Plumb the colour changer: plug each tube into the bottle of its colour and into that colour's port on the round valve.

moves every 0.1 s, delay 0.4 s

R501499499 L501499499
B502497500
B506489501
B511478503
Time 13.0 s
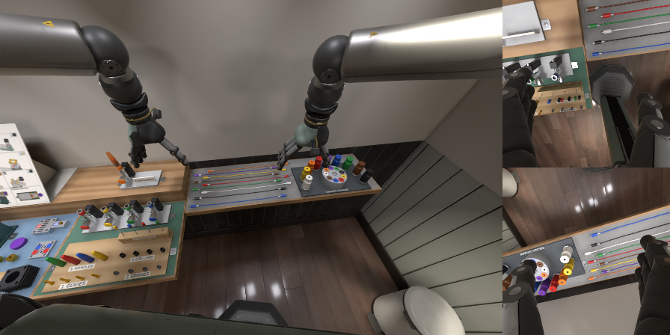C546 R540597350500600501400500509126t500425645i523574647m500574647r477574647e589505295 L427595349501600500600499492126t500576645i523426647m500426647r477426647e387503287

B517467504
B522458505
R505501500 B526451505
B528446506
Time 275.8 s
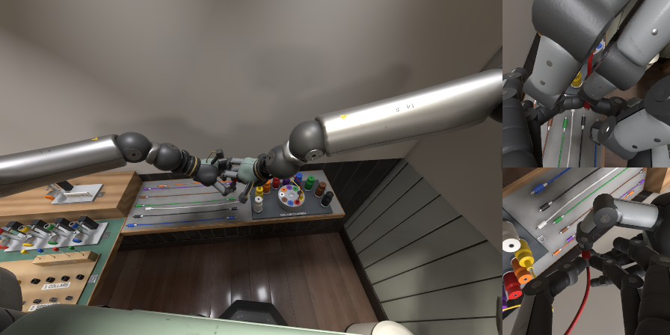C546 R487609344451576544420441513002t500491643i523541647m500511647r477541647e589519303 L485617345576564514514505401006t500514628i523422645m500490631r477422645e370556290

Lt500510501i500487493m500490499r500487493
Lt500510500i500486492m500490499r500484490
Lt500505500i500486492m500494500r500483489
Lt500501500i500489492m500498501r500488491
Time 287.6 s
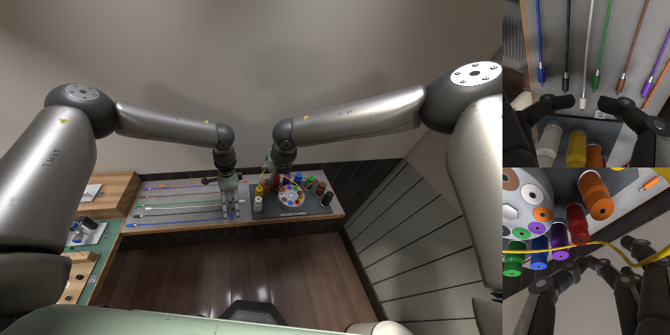C546 R526630372509586551411483543000t500494645i523550650m500504648r477554651e577527310 L477651353500600500486500599025t500522629i523397629m500480631r477398629e421539322

R527459487491505501500i500496499r500496499e521476482
R538469491488507502500i500496499r500496499e524486484
R547481494485509502500i500496499r500496499e524494487
R552491497484510502500i500496499r500496499e520500491
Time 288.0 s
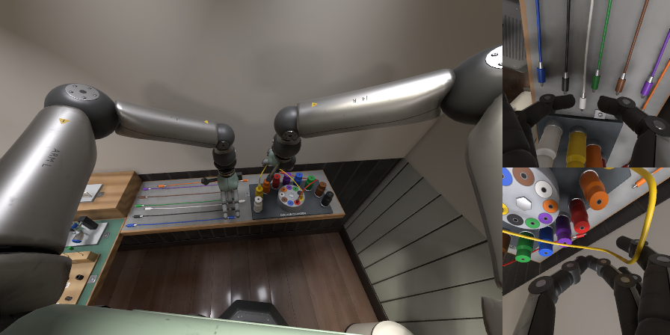C546 R527618368509587549412484545000t500494645i523545649m500504648r477549650e580520306 L477651353500600500486500599025t500522629i523397629m500480631r477398629e421539322

R552497499484509502500r500496499
R546505500488507501500r500496499
R536513500493504500500r500496499
R526516500497502500500r500497499
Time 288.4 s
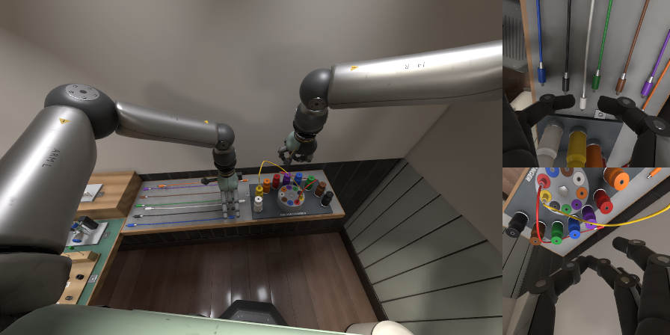C546 R543605364511594532417490556000t500494645i523540648m500504648r477544649e591513299 L477651353500600500486500599025t500522629i523397629m500480631r477398629e421539323

R518515500
R510509499
R504503499
hold
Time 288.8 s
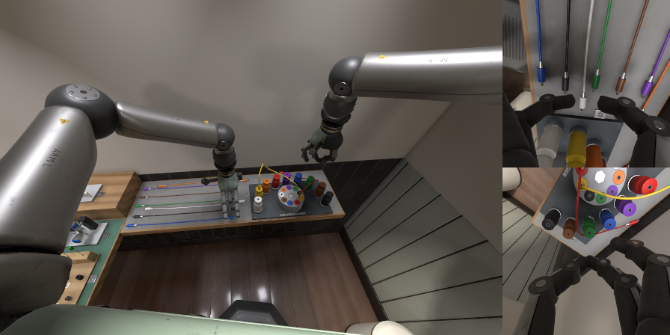C546 R562607364511598514424499565000t500494645i523538647m500504648r477539647e597516297 L477652353500600500486500599025t500522629i523397629m500480631r477398629e421539322

hold
hold
hold
R499499498
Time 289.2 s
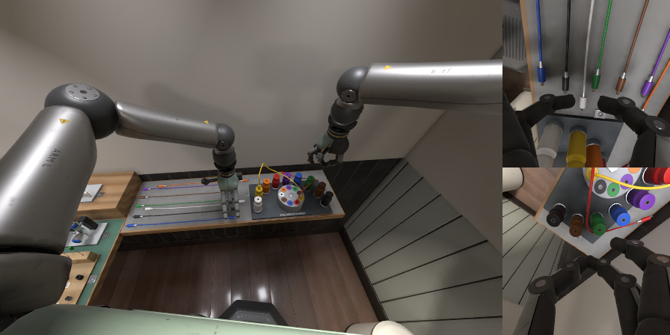C546 R568612364511599513424500565000t500494645i523538647m500504648r477538647e600518296 L477652353500600500486500599025t500522629i523397629m500480631r477398629e421539322

R498499498
hold
R499499499
hold
hold
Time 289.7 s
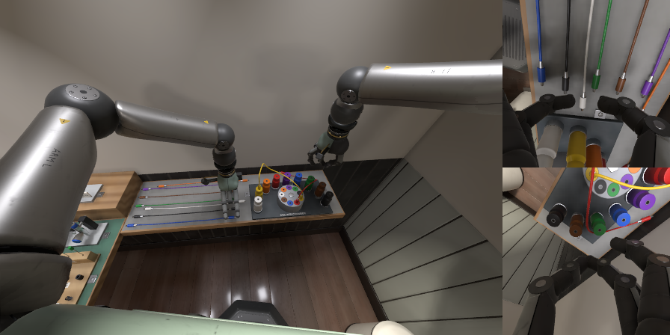C546 R568612364511598513424500565000t500494645i523538647m500504648r477538647e600518296 L477652353500600500486500599025t500522629i523397629m500480631r477398629e421539322

Rt500500497i500503500m500491494r500503500
Rt500491499m500505500
Rt500491499
Rt500489500m500506499
Rt500487501m500506499
Rt500486501m500506499
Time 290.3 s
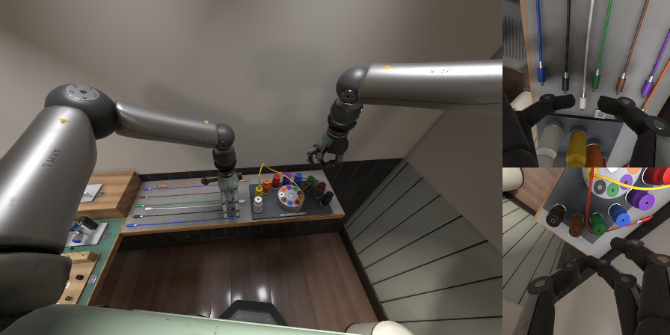C546 R567612364511598513424500565000t500492644i523539647m500505648r477539647e600518296 L477652353500600500486500599025t500522629i523397629m500480631r477398629e421539322

Rt500487501m500506499
Rm500506499
Rm500507500
Rm500508501
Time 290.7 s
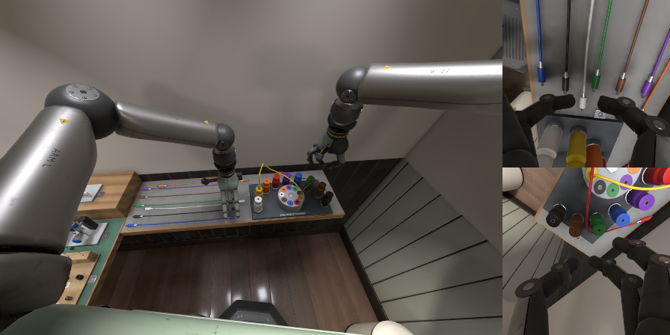C546 R567612364511598513424500565010t500482644i523541647m500510647r477540647e600518296 L477652353500600500486500599025t500522629i523397629m500480631r477398629e421539322

Rm500509501
Rm500509501
R499500498500501500500m500508500
R496505495498503501500m500505500
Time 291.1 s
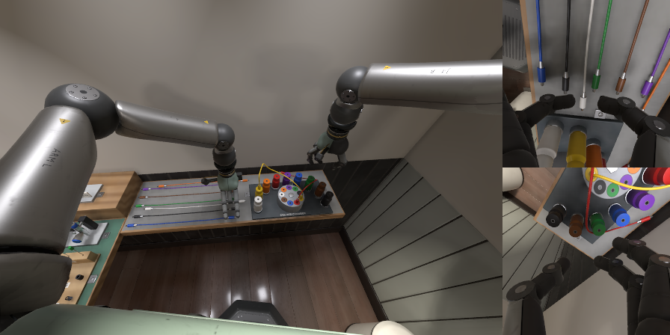C546 R567612364511598513424500565031t500470645i523541647m500518646r477540647e600518296 L477652353500600500486500599025t500522629i523397629m500480631r477398629e421539322

R491511491497504502500
R488517488496505503500e496509506
R486522486496506504500e496511507
R488522487
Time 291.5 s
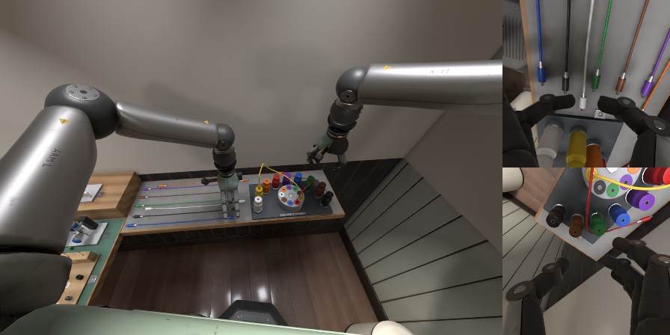C546 R567612364511599513425500566041t500469645i523541647m500528647r477540647e600518296 L477652353500600500486500599025t500522629i523397629m500480631r477398629e421539322

R490520490499501501500
R493517492
R494513493
R497506496
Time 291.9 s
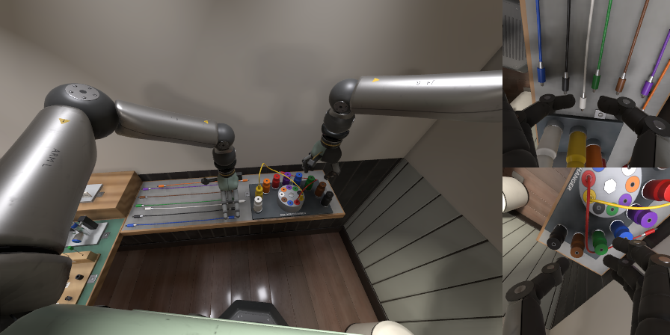C546 R562620359507600506430500572042t500469645i523541647m500529647r477540647e599522298 L477651353500600500486500599025t500522629i523397629m500480631r477398629e421539322

hold
hold
R500507499
R501514500
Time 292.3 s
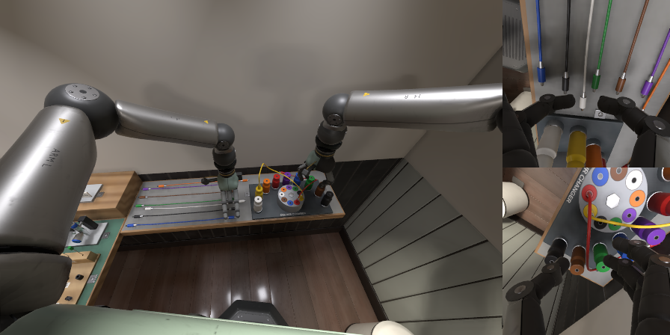C546 R559627356507600506430501572042t500469645i523541647m500529647r477540647e599526300 L477651353500600500486500599025t500522629i523397629m500480631r477398629e421539322

R501517500
R501516500
R501515499
R500513499
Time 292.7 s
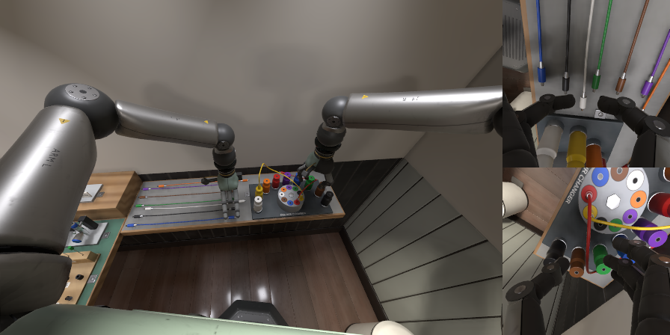C546 R559628356507600506430500572042t500469645i523541647m500529647r477540647e599527301 L477651353500600500486500599025t500522629i523397629m500480631r477398629e421539322

R500508499
hold
R500499499500501501500
hold
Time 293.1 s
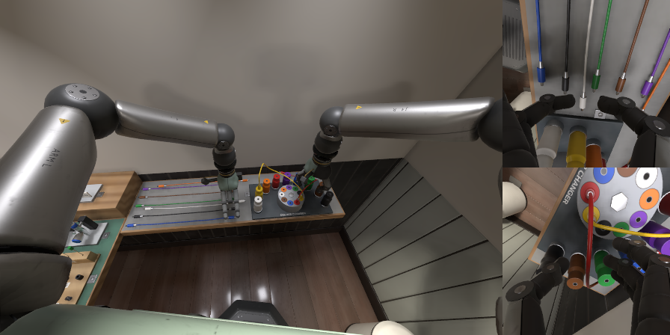C546 R560637357507600506430501572042t500469645i523541647m500529647r477540647e599531302 L477651353500600500486500599025t500522629i523397629m500480631r477398629e421539322

Rt500509500m500492500
Rt500512501m500493501
Rt500513500m500493500
Rt500513499m500492500
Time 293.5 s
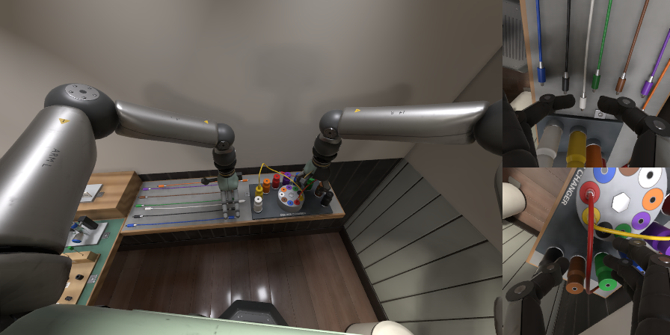C546 R560638357506600506431500572042t500469645i523541647m500529647r477540647e599533302 L477651353500600500486500599025t500522629i523397629m500480631r477398629e421539322

Rt500514498m500491499
Rt500512498m500491499
Rm500491498
Rm500491498
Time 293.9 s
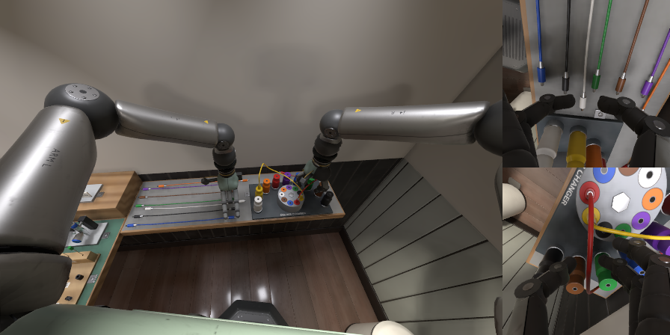C546 R560638357506600506431500572025t500480646i523541647m500522647r477540647e599533302 L477651353500600500486500599025t500522629i523397629m500480631r477398629e421539322

Rm500491498
hold
hold
hold
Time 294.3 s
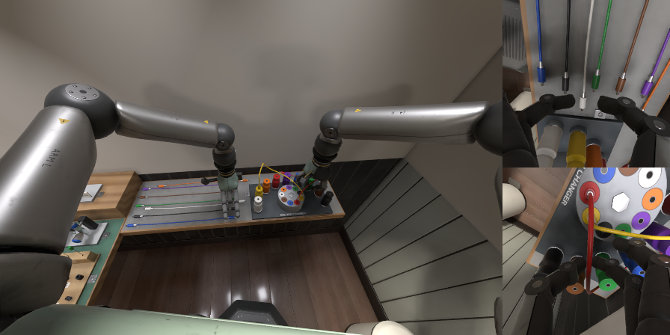C546 R560638357506600506431500572002t500492644i523541647m500512646r477540647e599533302 L477651353500600500486500599025t500522629i523397629m500480631r477398629e421539322

R499498500504500503500
R499497501508500506500
R500497502511499510500e528503482
R500497502513499513500
R500496503515500515500
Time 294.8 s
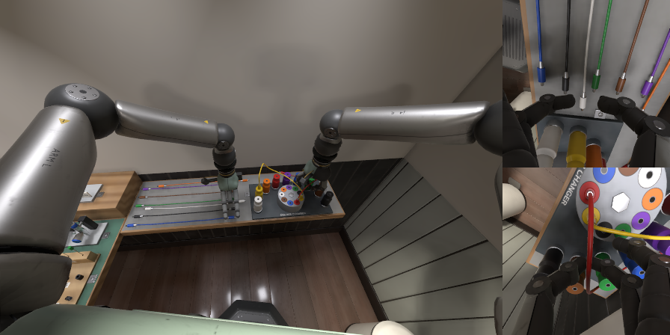C546 R560638357506600506431500572000t500492644i523541647m500507645r477540647e599533302 L477651353500600500486500599025t500522629i523397629m500480631r477398629e421539322

R500496504516500515500
R500496503516500515500
R499496503516500515500
R499494504516500516500
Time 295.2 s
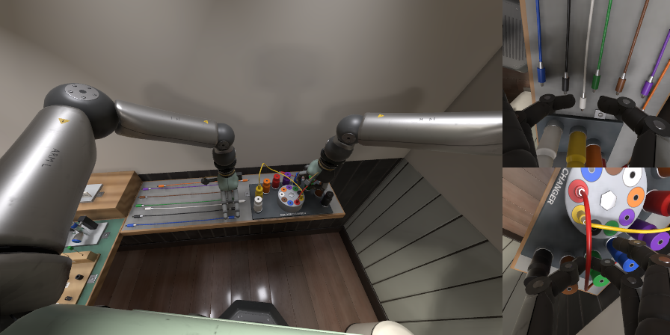C546 R559637359492598521432480570000t500492644i523541647m500507645r477540647e611534294 L477651353500600500486500599025t500522629i523397629m500480631r477398629e421539322

R500493503516500516500
R501493503516500515500e519519470
R501492503516500515500e514517476
R500491503516500515500
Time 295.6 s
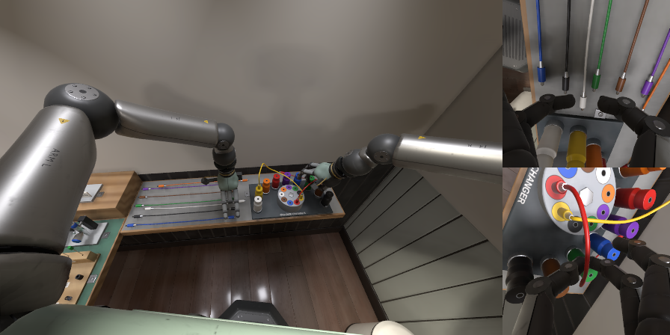C546 R559636361472586543440449562000t500492644i523541647m500507645r477540647e627542280 L477651353500600500486500599025t500522629i523397629m500480631r477398629e421539322

R501491503516500515500
R501492503515500515500
R501492503514500514500
R500493502511500510500
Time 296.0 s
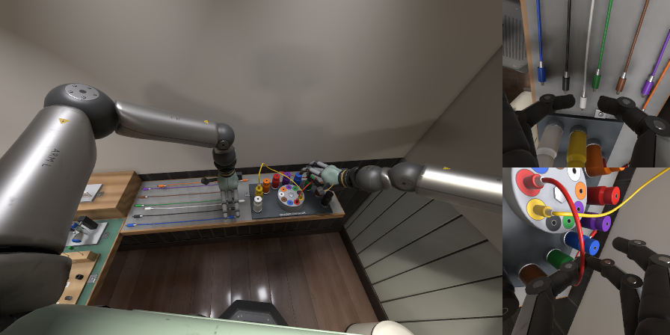C546 R559632364454565560454424547000t500492644i523541647m500507645r477540647e635551267 L477651353500600500486500599025t500522629i523397629m500480631r477398629e421539323

R499495501508500507500
R498497500
hold
hold
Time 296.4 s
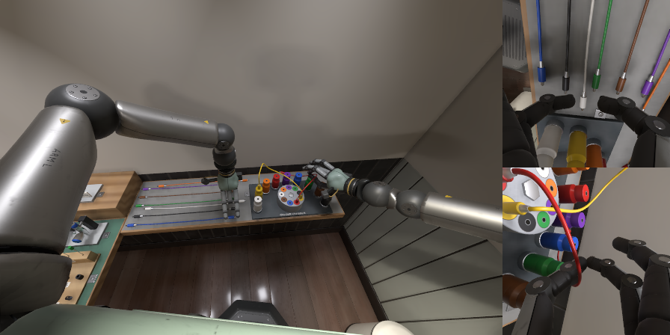C546 R560629365443540572472408528000t500492644i523541647m500507645r477540647e638559260 L477651353500600500486500599025t500522629i523397629m500480631r477398629e421539323

hold
hold
hold
R500497499
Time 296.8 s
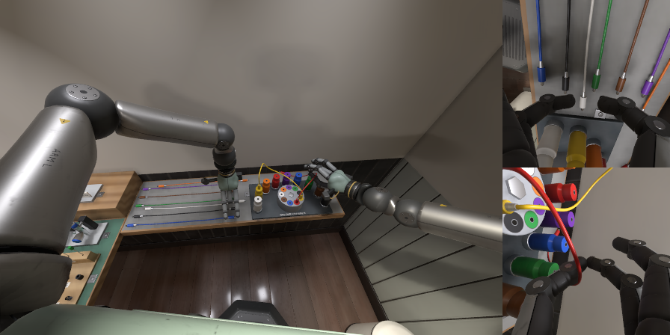C546 R560628366441531574478405522000t500492644i523541647m500507645r477540647e638561260 L477651353500600500486500599025t500522629i523397629m500480631r477398629e421539323

R501495499
R501494498
R501494498
R501494498
R501494499
R501494499
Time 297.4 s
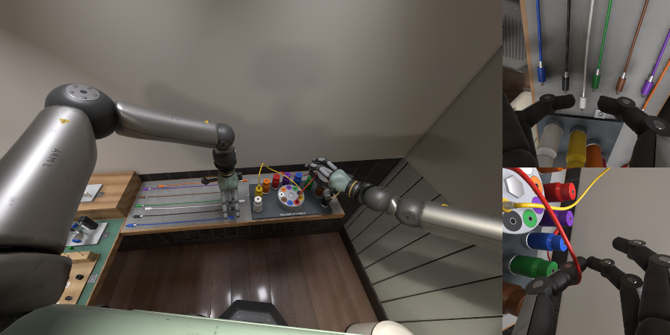C546 R560627366441531574478405522000t500492644i523541647m500507645r477540647e638561259 L477651353500600500486500599025t500522629i523397629m500480631r477398629e421539323

R501494498
R501493498
R502493499
R502493499
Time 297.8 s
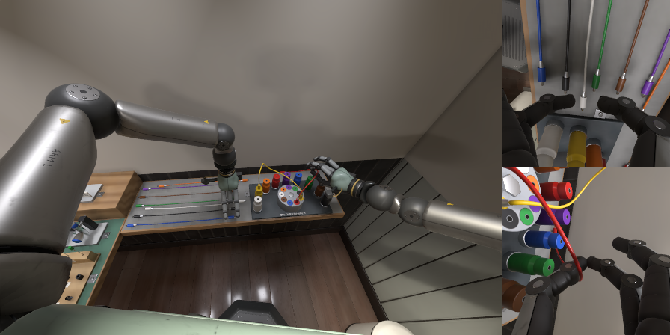C546 R561625366441531574478405522000t500492644i523541647m500507645r477540647e639560258 L477651353500600500486500599025t500522629i523397629m500480631r477398629e421539323

R502494499
R501494499
R501494499
R501493498
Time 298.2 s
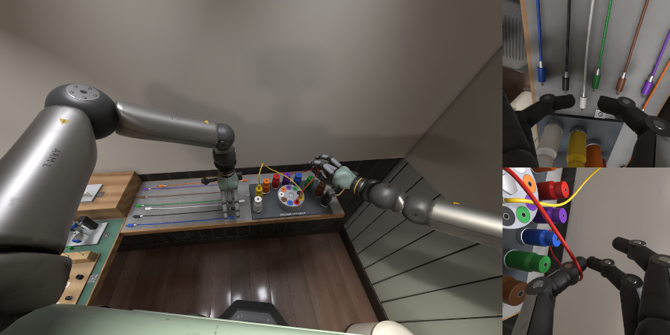C546 R562622365441531574478405522000t500492644i523541647m500507645r477540647e639559256 L477651353500600500486500599025t500522629i523397629m500480631r477398629e421539323

R501493498501500501500
R501494499
R502494499500500500500
R502493499
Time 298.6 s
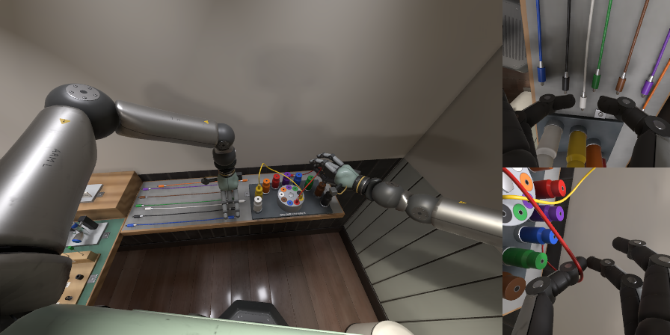C546 R563621365441531574478405522000t500492644i523541647m500507645r477540647e640558255 L477651353500600500486500599025t500522629i523397629m500480631r477398629e421539323

R501494498
R501494498
R501494498
R501494499
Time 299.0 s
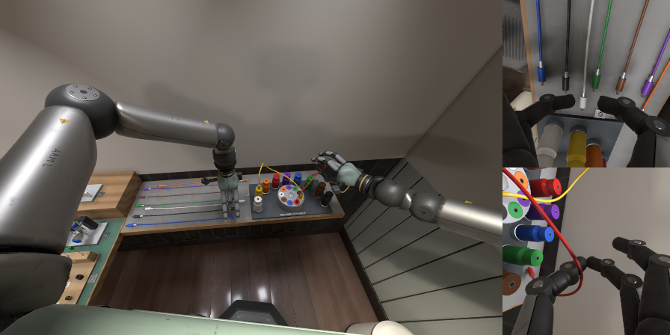C546 R565618365441530575479405521000t500492644i523541647m500507645r477540647e640558253 L477651353500600500486500599025t500522629i523397629m500480631r477398629e421539323

R502493499
R502493499
R502493499
R501494498
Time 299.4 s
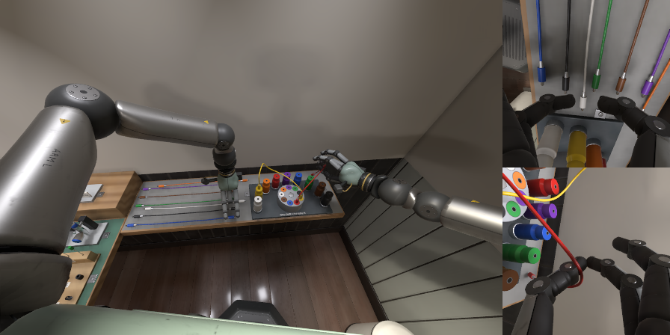C546 R565616365441530575479405522000t500492644i523541647m500507645r477540647e641557252 L477651353500600500486500599025t500522629i523397629m500480631r477398629e421539323

R501494498
hold
hold
hold
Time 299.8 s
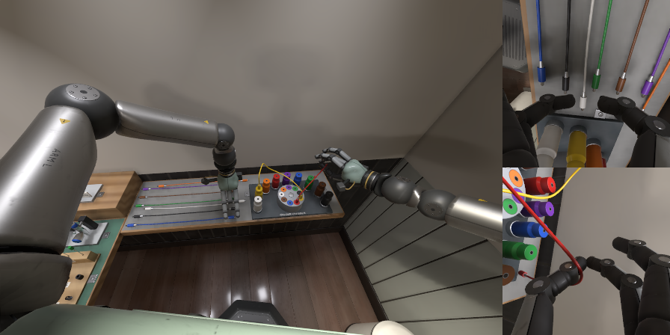C546 R567613365441530575479405521000t500492644i523541647m500507645r477540647e641557250 L477651353500600500486500599025t500522629i523397629m500480631r477398629e421539323

hold
hold
hold
R499498499
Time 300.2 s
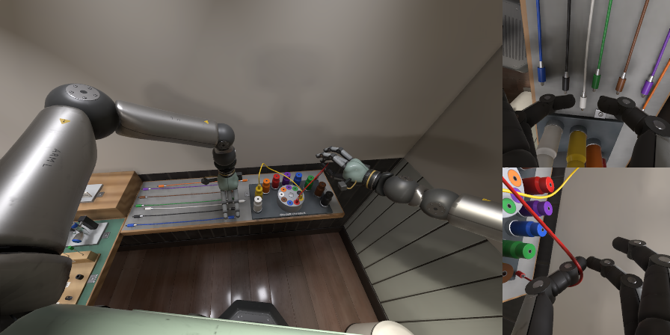C546 R567612365441530575479405522000t500492644i523541647m500507645r477540647e642556249 L477651353500600500486500599025t500522629i523397629m500480631r477398629e421539323

R500496499
R500494498
R500493498
R501493498
R501493499
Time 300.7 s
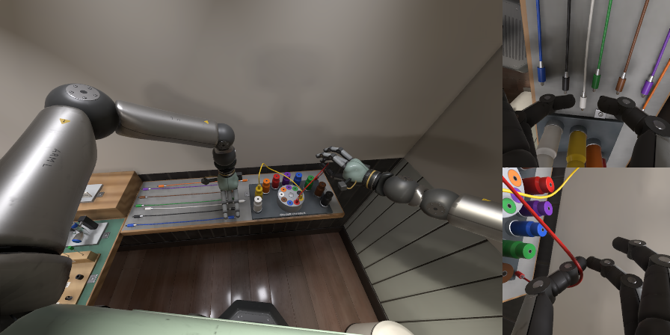C546 R567612365441530575479405522000t500492644i523541647m500507645r477540647e642556249 L477651353500600500486500599025t500522629i523397629m500480631r477398629e421539323

R501493499
R500493498
R500493498
R501493498
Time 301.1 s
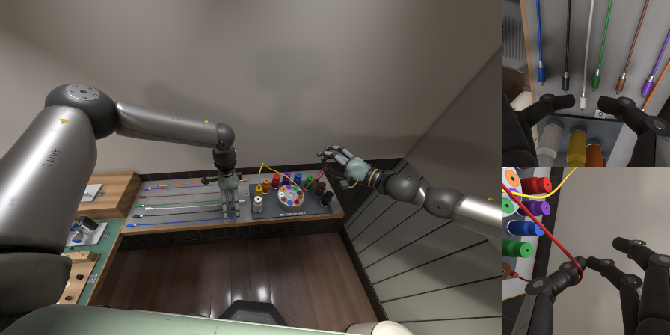C546 R568610364441530575479405522000t500492644i523541647m500507645r477540647e642556248 L477651353500600500486500599025t500522629i523397629m500480631r477398629e421539323

R501493498
R501493498
R500492498
R500493498
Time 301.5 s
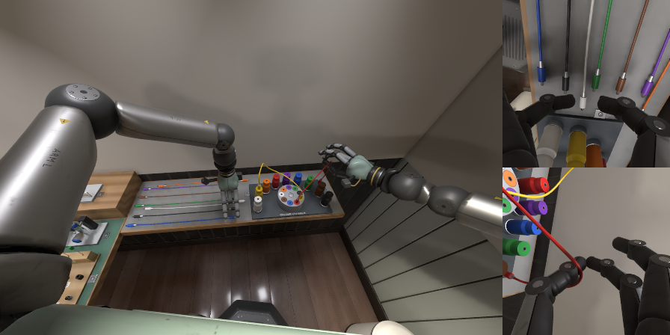C546 R568608364441530575479405522000t500492644i523541647m500507645r477540647e642555246 L477651353500600500486500599025t500522629i523397629m500480631r477398629e421539323

R501493499
R501493499
R501493498
R501493498
